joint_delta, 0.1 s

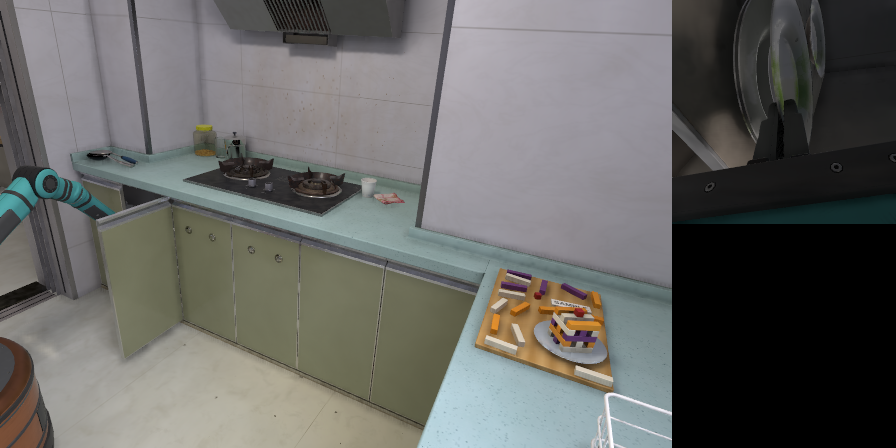R joints -1 58 78 48 -33 56, 1196 -67 53, 85 -38 -35, 32 -14 94, 3. Base. Camera -673 -1359 1030, 91 15 -39, 19 -98 6

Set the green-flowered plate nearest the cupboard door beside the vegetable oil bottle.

R500499503488490511497 B500500500
